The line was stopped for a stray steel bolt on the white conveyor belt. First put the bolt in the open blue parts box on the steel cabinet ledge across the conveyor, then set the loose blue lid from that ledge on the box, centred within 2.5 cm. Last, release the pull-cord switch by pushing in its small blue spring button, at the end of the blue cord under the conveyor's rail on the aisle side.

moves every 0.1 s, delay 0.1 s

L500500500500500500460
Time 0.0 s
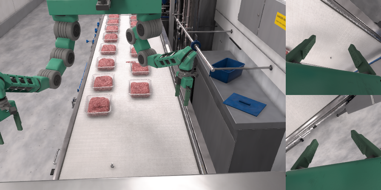C533 R359692468510598482472486405104e377672561 L555699548494599489529491405104e510672629

L493505495500499501460
Re500499500 L482513487499498504460e502512497
Re500498500 L470522479499497506500e503518496
Re500498500 L462527473498496508500e503518496
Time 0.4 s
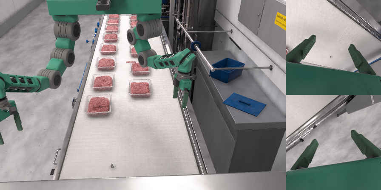C533 R359692468510598482472486405104e377672561 L551703545491599488531492405104e510673628

Re500498500 L457529471498495509460e502513497
L455531470498495510460
L455530470497495510460
L454531470497495510460
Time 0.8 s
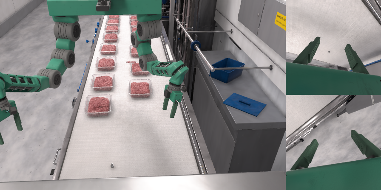C533 R359692468510598482472486405104e377671561 L534714534480597486538494408073e512679627

L453531471497494509468
L452531472497494509500
L452530473496494509500
L451530474496494510500
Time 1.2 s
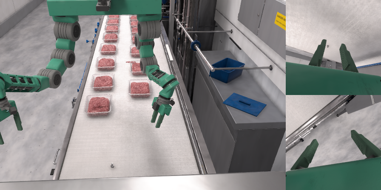C533 R359692468510598482472486405104e377671561 L515726522470593480545496411037e512683626

L451530475495494510500
L451530476495493509500
L451530476495493509500
L451529476495493509500
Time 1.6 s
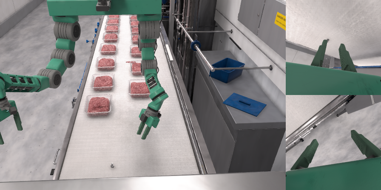C533 R359692468510598482472486405104e377671561 L496738513461588473553497415036e512687624

L452528476495493509500
L454528477495493509500
L459525480495494507500
L466521483496495506500
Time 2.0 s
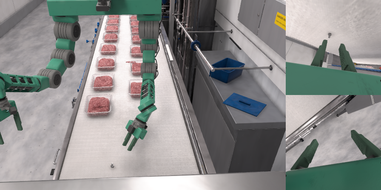C533 R359692468510598482472486405104e377671561 L477750504454581464561500421036e512690621

L477514488497497504500
L490507494
L498501499
hold
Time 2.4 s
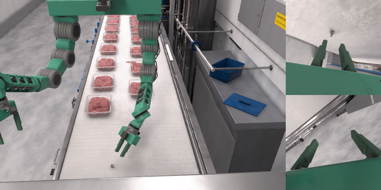C533 R359692468510598482472486405104e377671561 L469754500451578460563500423036e511692618

hold
L493509496
L486518492499500500500
L480525490
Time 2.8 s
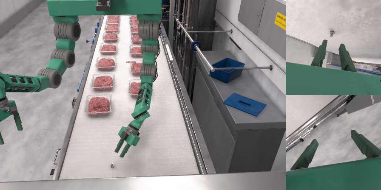C533 R359692468510598482472486405104e377671561 L468757499451578460563500423036e511692618

L480526489
L483524489
L486519490
L489513492
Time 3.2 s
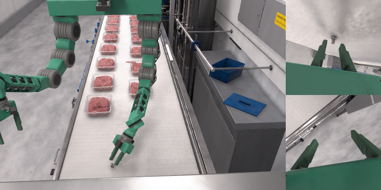C533 R359692468510598482472486405104e377671561 L461766495451577460563500423036e509693611

L492511495
hold
L499502499
hold
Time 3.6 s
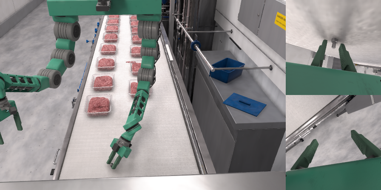C533 R359692468510598482472486405104e377671561 L458770493451577460563499423036e508693607

L500500500500500501464
hold
hold
hold
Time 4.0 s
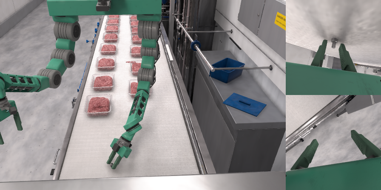C533 R359692468510598482472486405104e377671561 L458770493451577460563500423036e508693607

hold
hold
hold
hold
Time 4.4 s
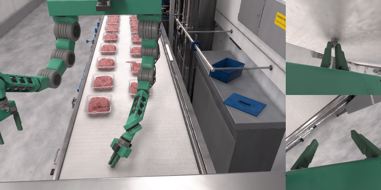C533 R359692468510598482472486405104e377671561 L458770493451577460563500423010e508693607

hold
hold
hold
hold
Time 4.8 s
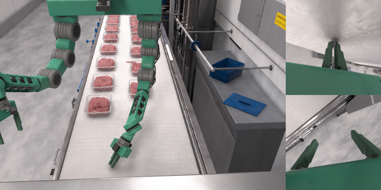C533 R359692468510598482472486405104e377671561 L458770493451577460563500423008e508693607

hold
hold
L502489501
L506478502
L516467503500497500500
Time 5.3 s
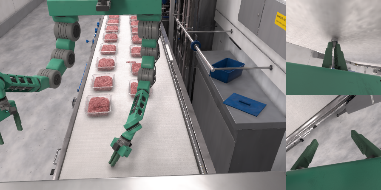C533 R359692468510598482472486405104e377671561 L458767493451577459563500423008e508693607

L526465506500495499500
L538464510500494499500
L546467512501493500500
L551471513501492500500
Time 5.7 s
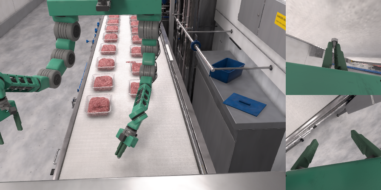C533 R359692468510598482472486405104e377671561 L470753496454577456568499427008e510692615

L553474513501491500500
L554477514500490499500
L555478515500490500500
L556480516501490500500
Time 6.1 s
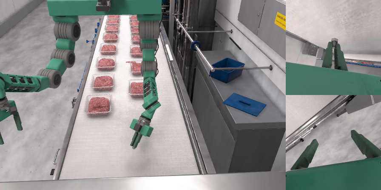C533 R359692468510598482472486405104e377671561 L491743501460577451577499436008e512690626

L556481516501491499500
L556482516501490499500
L557483517500490499500
L558484518500490500500
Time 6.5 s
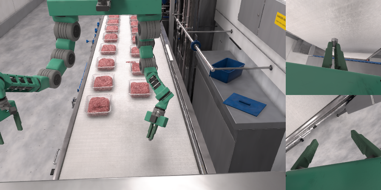C533 R359692468510598482472486405104e377671561 L512735508467578447585500447008e510687633

L557484518500490500500
L557485519501490500500
L557485520501490499500
L557485521501490499500
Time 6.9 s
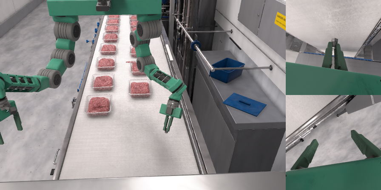C533 R359692468510598482472486405104e377671561 L534729515474578443591500458008e507685635

L556485522501489500500
L556484523501489500500
L555484524500489500500
L555484524500490499500
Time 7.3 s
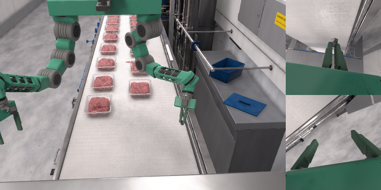C533 R359692468510598482472486405104e377671561 L556722524482578441596500472008e506684633

L555485525501490499500
L555484525501489499500
L554484526501489500500
L554483526500489500500
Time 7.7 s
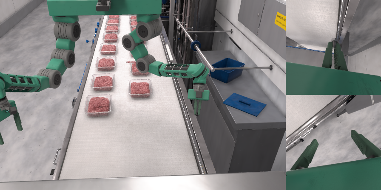C533 R359692468510598482472486405104e377671561 L578716534491579439599500486008e508682629

L554483526501489500500
L552484525501490499500
L549485524501490499500
L542487521500491500500
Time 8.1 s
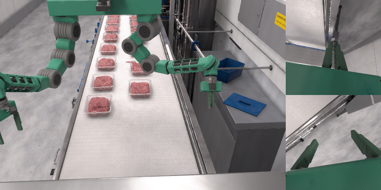C533 R359692468510598482472486405104e377671561 L598710544500579439600500499008e515680624

L534489518500493500500
L520494510
L508498504
hold
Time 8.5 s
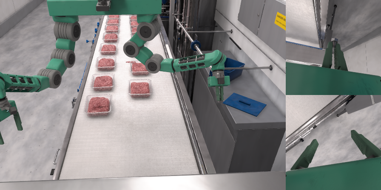C533 R359692468510598482472486405104e377671561 L610706550504579439600500507008e521679622

hold
hold
R500498500 L500497500
R500491500e500491500 L500491500e499491500
R500482500e500482500 L500482500e499482500
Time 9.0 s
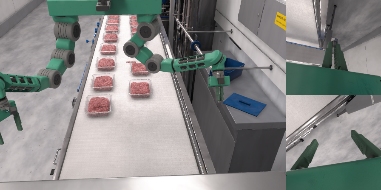C533 R359692468510598482472486405104e377671561 L610706550505579439600500507008e521679622

R500474500e500475500 L500475500e500476500
R500473500e500475499 L500473500e500475500
R500474500e500475499 L500474500e500476500
R500479500e500477500 L500479500e499477500
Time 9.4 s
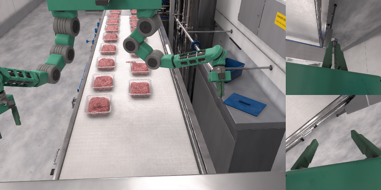C533 R359683468510598482472486405104e377663561 L610697551505579439600500507008e521671622

R500488500e500485501 L500488500e499484500
hold
hold
hold
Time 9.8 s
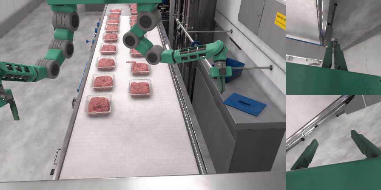C533 R359678468510598482472486405104e377657561 L610692551504579439600500507008e521664622

hold
hold
B499500501
B493503503
B484506507
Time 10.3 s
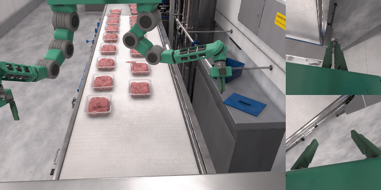C533 R359678468510598482472486405104e377657561 L610692551505579439600500507008e521664622

B473511512
B463514517
B454518521
B447520524
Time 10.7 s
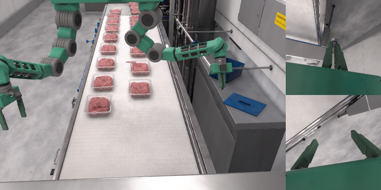C533 R367677475511598483475486404104e382656569 L615692565507579439599500510008e525664634

B441522527
B436523529
L500500500 B434524530
B434524530
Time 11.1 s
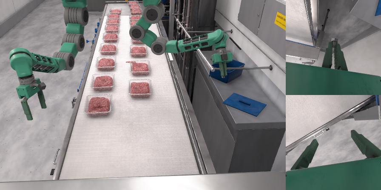C533 R386678493512598484482486403104e394656588 L627692602511579440598500518008e531664664

B435524530
B438523529
B443521526
B449519523
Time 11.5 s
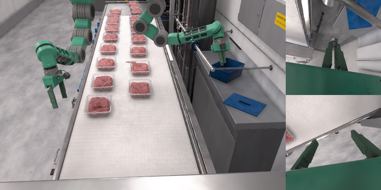C533 R406678515513598485490486401104e405657610 L636692644516579441597500526008e536664698

B457516520
B466513516
B476509511
L500500498500499500500 B486505506
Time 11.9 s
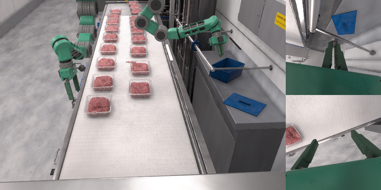C533 R418678532514598485496486401104e412657626 L641692674520579442595500532008e537664721

hold
hold
hold
hold
